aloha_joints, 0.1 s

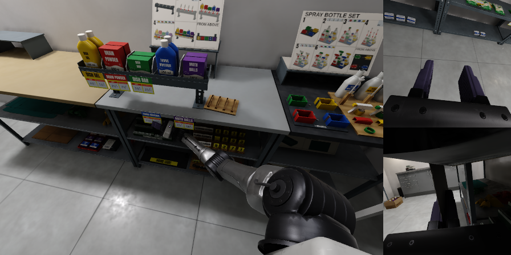R joints 25 30 18 42 -35 55 56, 612 -586 735, 93 16 34, 17 -99 0, 0. L joints 53 117 -106 118 8 -68 -34, 130 758 802, 6 88 -46, 99 1 13, 44. Torso joints 200. Base. Head -69 46. Camera 189 -75 1350, 25 -65 -72, -93 -36 0
[0.917, 2.049, -1.844, 2.055, 0.145, -1.185, -0.596, 0.47, 0.432, 0.525, 0.308, 0.728, -0.613, 0.952, 0.983, 0.00, 0.200, 0.000, 0.000, 0.000, -1.202, 0.800]

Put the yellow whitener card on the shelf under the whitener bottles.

[0.917, 2.050, -1.844, 2.054, 0.144, -1.183, -0.596, 0.47, 0.382, 0.502, 0.311, 0.822, -0.610, 0.903, 0.995, 0.00, 0.200, 0.000, 0.000, 0.000, -1.200, 0.800]
